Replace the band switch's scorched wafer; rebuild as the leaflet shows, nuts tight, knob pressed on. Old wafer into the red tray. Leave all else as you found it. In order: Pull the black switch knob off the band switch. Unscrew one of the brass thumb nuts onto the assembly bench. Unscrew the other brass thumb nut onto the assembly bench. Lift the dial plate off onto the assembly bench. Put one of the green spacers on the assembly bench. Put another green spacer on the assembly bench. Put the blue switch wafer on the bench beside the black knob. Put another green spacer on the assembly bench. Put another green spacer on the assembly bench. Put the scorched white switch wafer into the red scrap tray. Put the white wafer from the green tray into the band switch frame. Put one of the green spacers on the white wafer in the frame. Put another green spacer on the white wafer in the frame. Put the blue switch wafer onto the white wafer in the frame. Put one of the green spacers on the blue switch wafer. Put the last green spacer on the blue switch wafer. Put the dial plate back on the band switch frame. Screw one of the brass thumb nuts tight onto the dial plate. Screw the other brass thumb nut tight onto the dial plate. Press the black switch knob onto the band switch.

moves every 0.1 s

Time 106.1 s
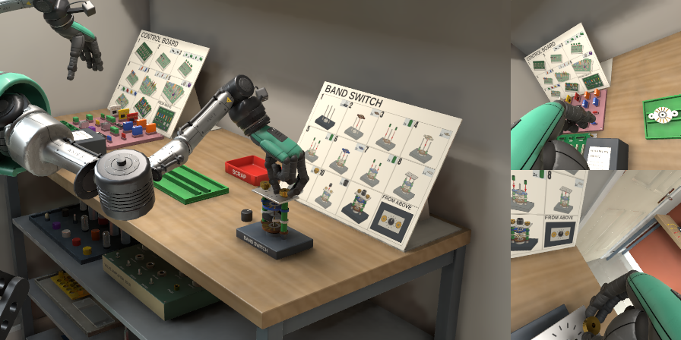C519 R516632600500600500595500469015t515533624i523562625m506563624r490540565l479539559e444609541 L395594703500600501461501408096t515512623i521394624m504394625r487393622l472396602e302567693

R499499499500443500500t501508497m500498499l501501497
R499499499501440500500t499509497i499496499m500497499r500500497l501500497
R500499499501440500500t499511496i499494498m500496498e490509493
R500499499501440500500t499512496i499493498m500494498r499500497l500500498
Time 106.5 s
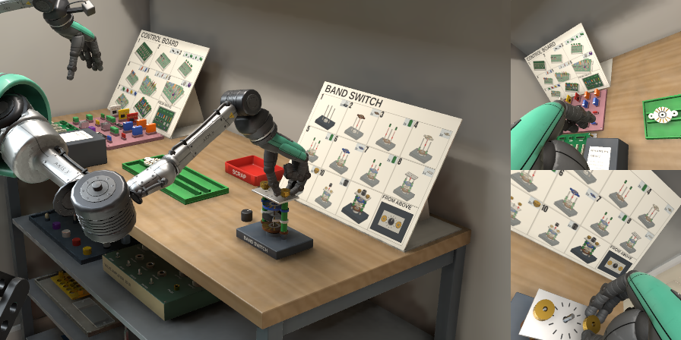C519 R516632600499600499587501549014t516534624i523562625m506563624r491540561l480539555e437615535 L395594702500600501461501408096t515512623i521394624m504394625r487393622l472396602e302567693

R500499499501440500500t499514496i499493498r499500497l500500498
R501499499502444500500t500515495i499492497m500493497l500500498
R501499499502464500500r500501497l500501498
R500499500501485499500m500492497
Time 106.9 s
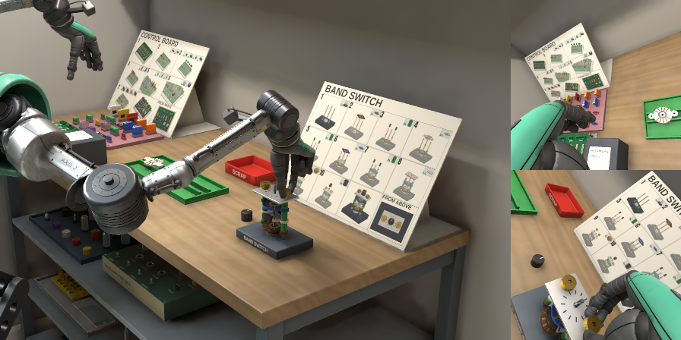C519 R516632600500600500532500595013t514534624i524561625m506563624r490540558l479540553e442613540 L395594702500600501461501408096t515512623i521394624m504394625r487393622l472396602e302567693

Ri498493498
Rr500501499l500501499
Rt501509497i499496499m500495498r500501499
Rl500501499
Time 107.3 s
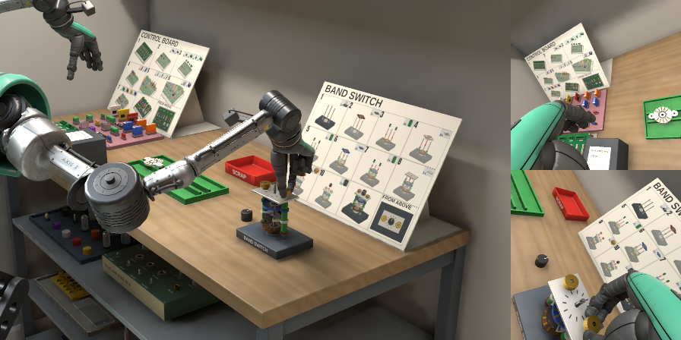C519 R516632600501600500529499596013t514534624i524561625m507563625r490541557l478541552e442613540 L394594702500600501461501408096t515512623i521394624m504394625r487393622l472396602e302567693

Rr500502499
R500500499
hold
hold
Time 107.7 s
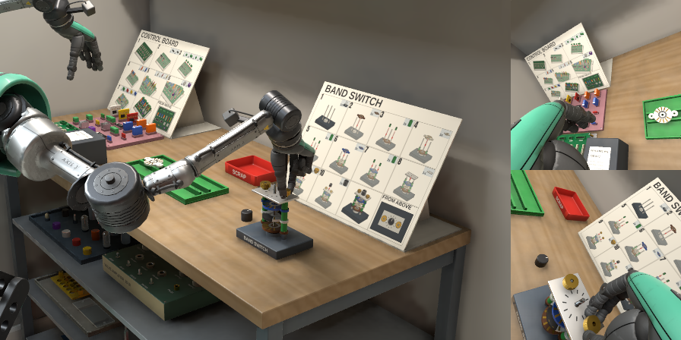C519 R516632600500600500530500596013t514534624i524562625m507563625r490543556l478542551e442613540 L394594702500600501461501408096t515512623i521394624m504394625r487393622l472396602e302567693

hold
R500499500
R500498500
R500497500
hold
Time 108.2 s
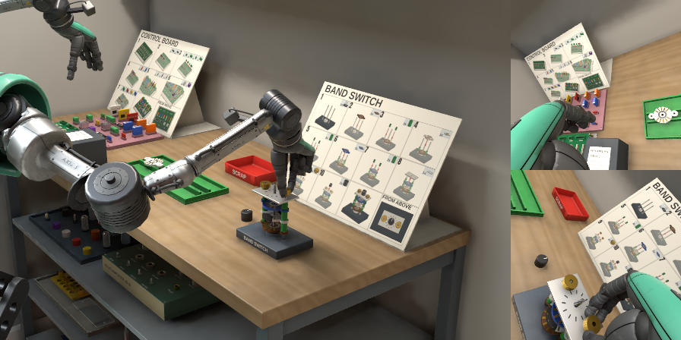C519 R516632600500600500530500595014t514534624i524562625m507563625r490543556l478542551e442613540 L395594702500600501461501408096t515512623i521394624m504394625r487393622l472396602e302567693

hold
hold
R500492500
R499484499500501500500
R494481496500503500500
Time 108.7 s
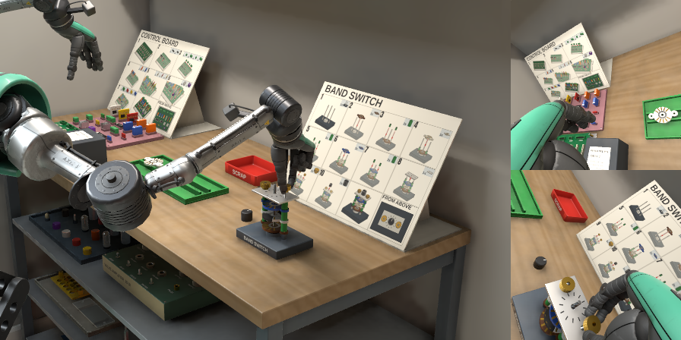C519 R516628599500600500530499595014t514534624i524561625m507563625r490543556l478542551e443613541 L395594702500600501461501408096t515512623i521394624m504394625r487393622l472396602e302567693

R488484491500507500500
R477495482500513500500e479513481
R467506474499519501500t502510497i498494498m499494497e465520472
R460513468499524501500t502512496i498493498m499493497
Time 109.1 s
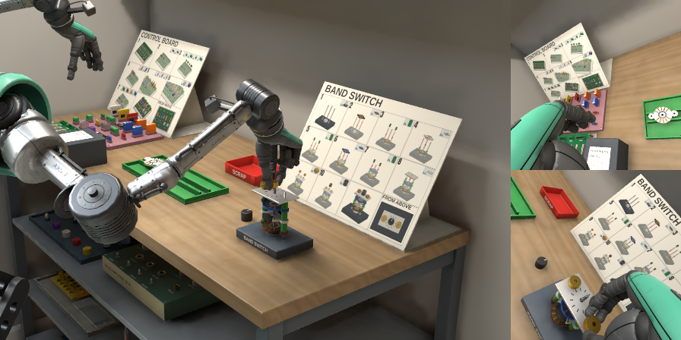C519 R507626593500600500547500589013t514534624i524561625m506563624r490543556l478542551e434618534 L395594702500600501461501408096t515512623i521394624m504394625r487393622l472396602e302567693

R458517468500526500500t502514496m499492497
R465528474500523500500t501515495i499492497
R475540482500519501500
R487549490500515501500
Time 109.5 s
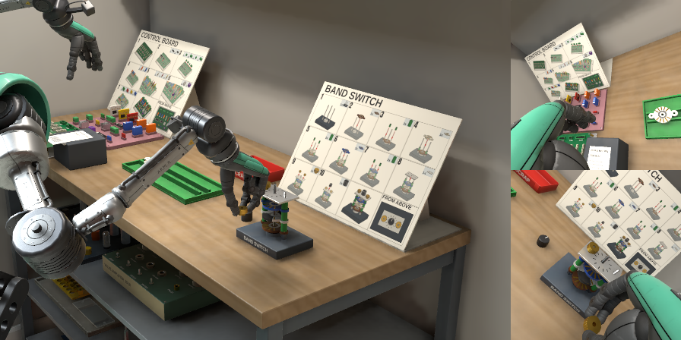C519 R493638582500600500573500568013t515534624i524561625m505562624r490543556l478542551e414629525 L394594702500600501461501408096t515512623i521394624m504394625r487393622l472396602e302567693

R495550497500510501500
R499544500500505501500t501512496i499494498m501494497
R500536500500502500500t501514496i499493498m500493497e487507500
R500526500t501515495m500493497
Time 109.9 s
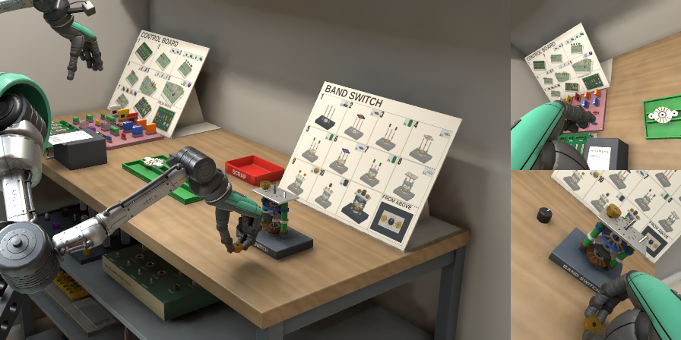C519 R492656581500600500579500561013t514534624i524561624m506562624r490543556l478542551e405634525 L395594702500600501461501408096t515512623i521394624m504394625r487393622l472396602e302567693

R500517500t501513496i498494498m500494497
R500507500t501509497i499495498m500495498
hold
R500499500
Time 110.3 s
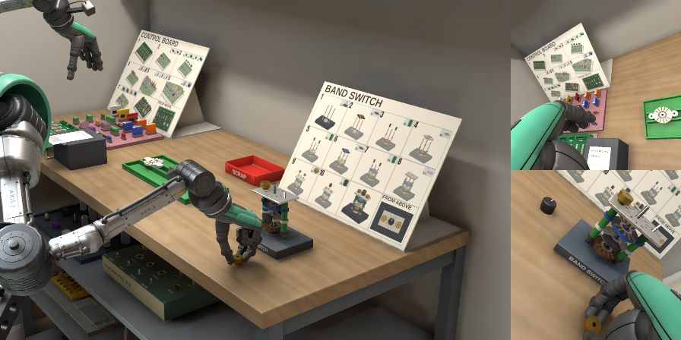C519 R492661581500600500579500561013t514533624i524561624m506562624r490543556l478542551e403635525 L395594702500600501461501408096t515512623i521394624m504394625r487393622l472396602e302567693

Rt501510497i499496499
hold
hold
R500500500
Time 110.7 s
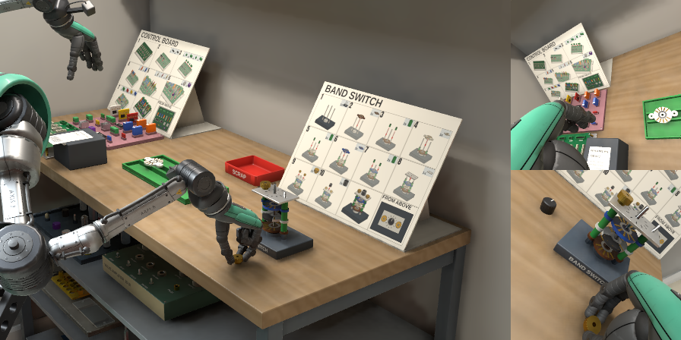C519 R492661581500600500579500561013t514533624i524561625m506562624r490543556l478542551e403635525 L395594702500600501461501408096t515512623i521394624m504394625r487393622l472396602e302567693

hold
R500501500
R500502500
hold
R500501500
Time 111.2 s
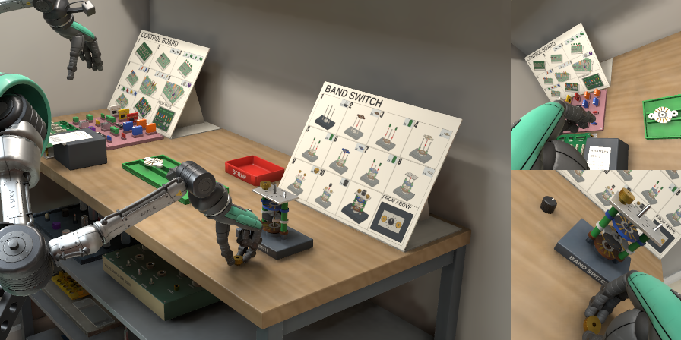C519 R492662581500600500579500561013t514533624i524561625m506562624r490543556l478542551e403636525 L395594702500600501461501408096t515512623i521394624m504394625r487393622l472396602e302567693

R500501500
R500502499
hold
R499501500
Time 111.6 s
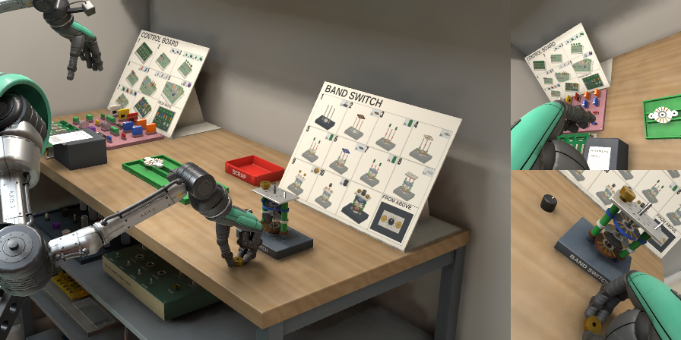C519 R492662581500600500579500561013t514533624i524561625m506562624r490543556l478542551e403636525 L395594702500600501461501408096t515512623i521394624m504394625r487393622l472396602e302567693

R499501500
R500502500
R500500500
hold
hold
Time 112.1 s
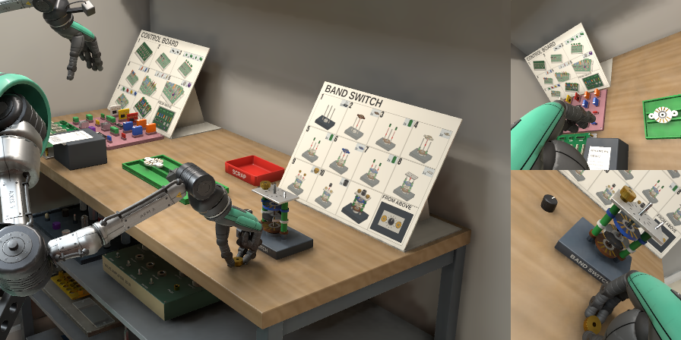C519 R492662581500600500579500561013t514533624i524561625m506562624r490543556l478542551e403636525 L394594702500600501461501408096t515512623i521394624m504394625r487393622l472396602e302567693

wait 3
Rt500507498i499496499m500497499
Rt500502500i500499500m500499500
R500499500t500499500i500501500m500501500
Rt500499500i500502500m500501500
Rt500498500i500502500m500502500
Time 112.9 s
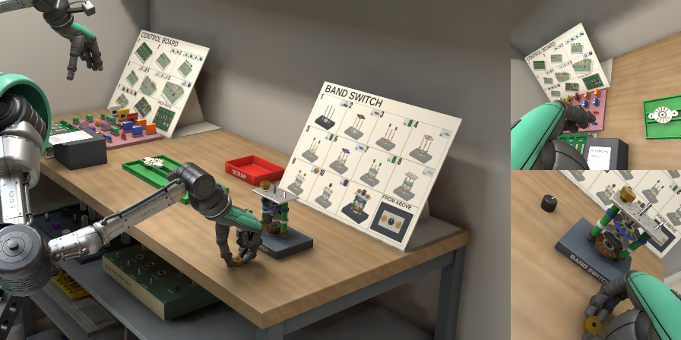C519 R492662581500600500579500561016t514532624i524562625m506564624r490543556l478542551e403636525 L394594702500600501461501408096t515512623i521394624m504394625r487393622l472396602e302567693

Rt500498500i500503500m500503500
Rt500498500i500503500m500503500
Rt500497500i500502500r500499501l500499501
Rt501497500i500502500r500499502l501497503
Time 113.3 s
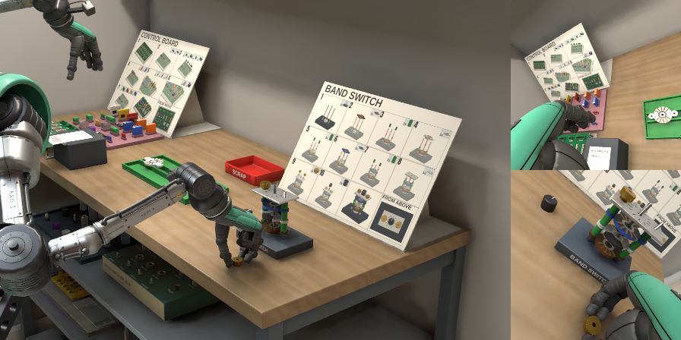C519 R492662581500600500579500561023t514529624i524566625m506567624r490542556l478541551e403636525 L394594702500600501461501408096t515512623i521394624m504394625r487393622l472396602e302567693

Rt501497500m500500501r500498506l501498505
R500498500t501497500i500502500m500501501r500499504l500499504
R500489500l500500503
R499478500500501500500r500498503
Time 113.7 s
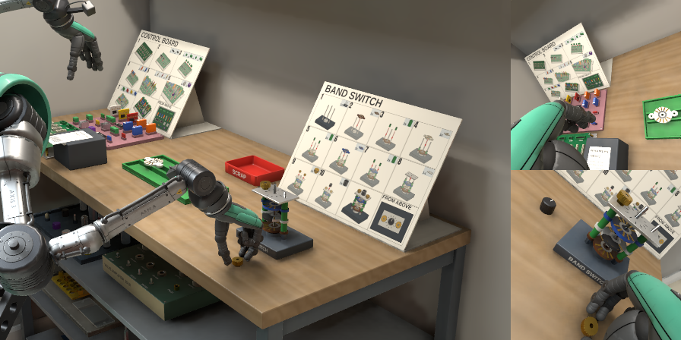C519 R492659581500600500580500561027t515526624i524568625m506568625r490541561l478539556e403635525 L395594702500600501461501408096t515512623i521394624m504394625r487393622l472396602e302567693

R500467500500502500500r500498504l501500502
R500459500500504500500
R501450502500506500500l500500502
R503446508500509500500r500501501l500500502
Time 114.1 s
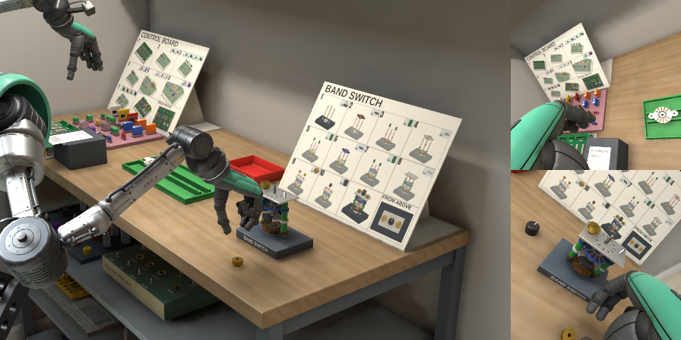C519 R492641581500600500584500555027t515525624i524568625m506568625r491539565l479539558e409632525 L394594702500600501461501408096t515512623i521394624m504394625r487393622l472396602e302567693

R510452522500515501500
R516462536499520501500r500501501
R521475547499523500500e552468518
R523484552500523500500e550466523
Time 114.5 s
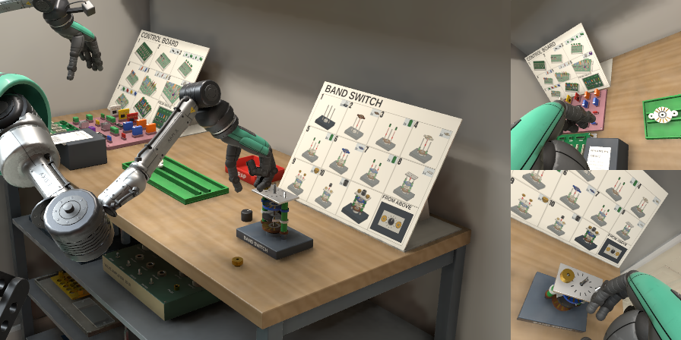C519 R499627597499600500596501529027t515525624i524568625m506568625r491540566l479539559e428621530 L395594702500600501461501408096t515512623i521394624m504394625r487393622l472396602e302567693

R522489550500521499500
R519491543500518499500
R513500529500512499500
R507506516501507500500
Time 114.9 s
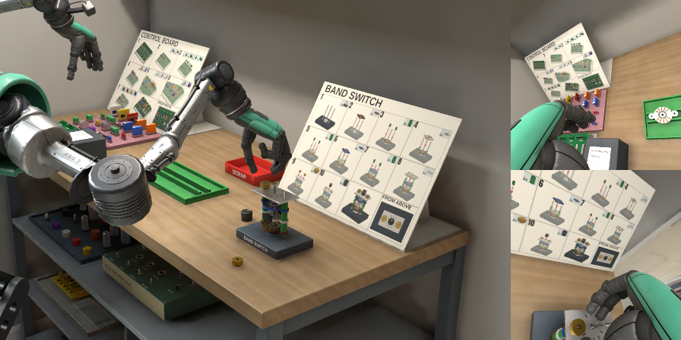C519 R506624612500600500600500508027t515525624i524568625m506568625r491540566l479539559e443610541 L395594702500600501461501408096t515512623i521394624m504394625r487393622l472396602e302567693

R502506505
hold
hold
hold
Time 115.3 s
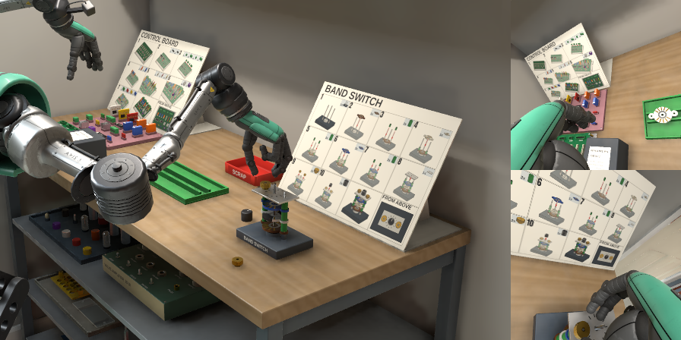C519 R507626613500600500600500506027t515525624i524568625m506568625r491540566l479539559e444610541 L394594702500600501461501408096t515512623i521394624m504394625r487393622l472396602e302567693

R500507500
R499513500t500502500i500499500m500498500
R499516500t500504500i500497500m500495500
R500513500
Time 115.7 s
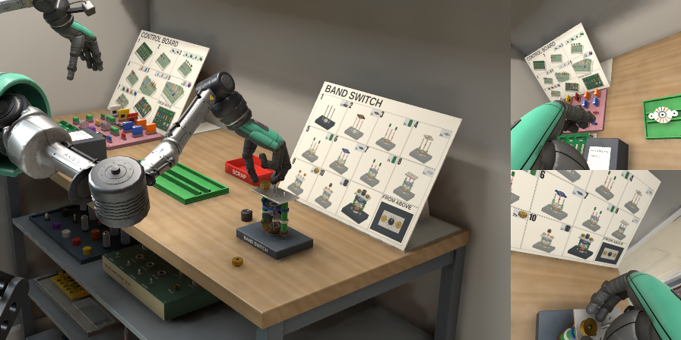C519 R506630613500600500600500506024t515527624i524567625m506566625r491540566l479539559e443611540 L395594702500600501461501408096t515512623i521394624m504394625r487393622l472396602e302567693

R500508500t500504500i500497500m500495500
Rt500504500i500497500
Ri500497500m501500500
Rt500499501i500497501
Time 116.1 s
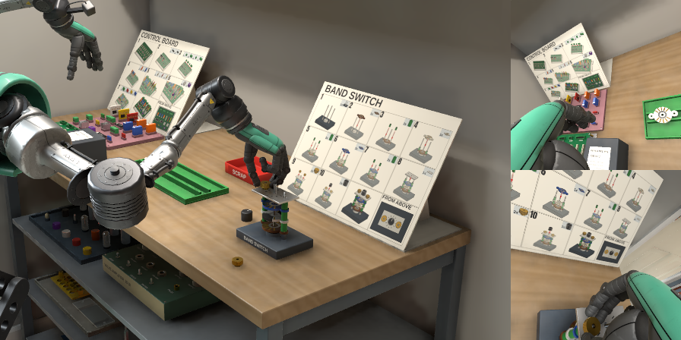C519 R507632613500600500600500506017t515531624i524563625m506563626r491540566l479539559e442611540 L395594702500600501461501408096t515512623i521394624m504394625r487393622l472396602e302567693

R499500500500498500500t500503499i499500500m500497499
R499500500500480500500t501510497i499497499m499493498r499500498l500500498e492503491
R499500499500457500500t502515495i499495498m499491497r500500497l501500497
R499499499500444500500t501514495m500491496
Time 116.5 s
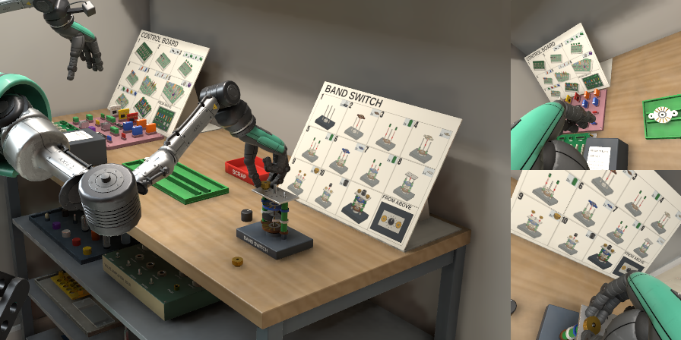C519 R506633613499600499594501534014t516533624i523562625m505562625r490540564l479539558e439613537 L395594702500600501461501408096t515512623i521394624m504394625r487393622l472396602e302567693

R500499499501440500500t500515495i499494498m500491496r500500497l501501497
R500499499501439500500t499514495r500500497
R500499500501439500500l500500498
R500499500501439499500r500500497l500500498e521484520
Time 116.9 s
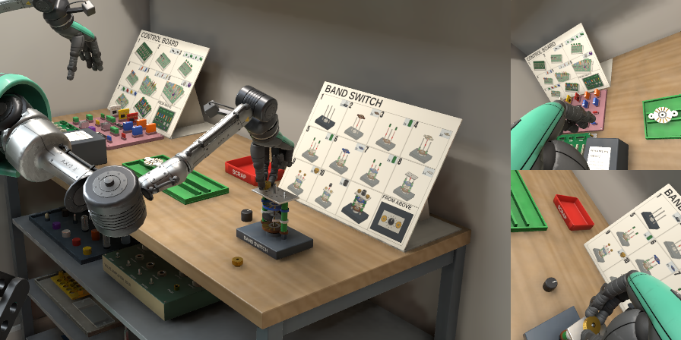C519 R506633613499600499525501597013t517533624i523561624m505561625r491540560l479540555e441615540 L395594702500600501461501408096t515512623i521394624m504394625r487393622l472396602e302567693

R500499500501440500500
R500499500501458500500t498514495r500501497l500501498
hold
hold
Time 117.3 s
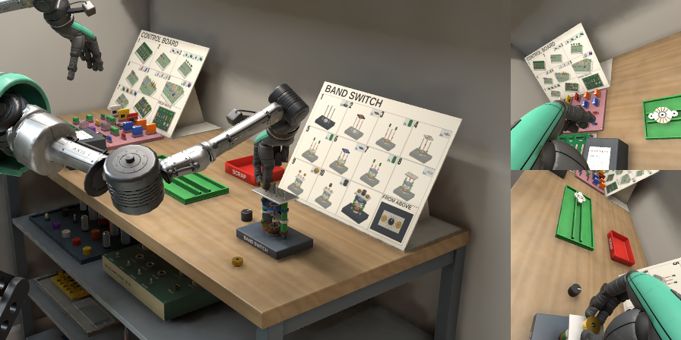C519 R507633613500600500477500597013t517533624i523561624m505561625r491541558l479541552e448608547 L395594702500600501461501408096t515512623i521394624m504394625r487393622l472396602e302567693

Rr499501499l500501499
Rt497510497i500497499m501494498
R500499500500501500500t499504499i500499500m500498499r500500499
R500498501500504500500t500499500i500501500m499500500r501499500l500499501
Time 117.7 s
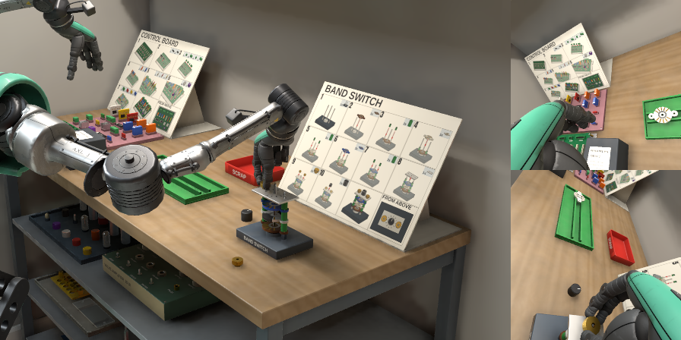C519 R507633613500600500478500598014t516533624i523561625m506562625r490541557l478541552e448608547 L395594702500600501461501408096t515512623i521394624m504394625r487393622l472396602e302567693

R499499501499522500500m499501500
R499499501499543499500t500499500i500502500m500502500r500500501e480518477
R499499500500556499500t500499500i500503500m500503500
R498499501500559499500
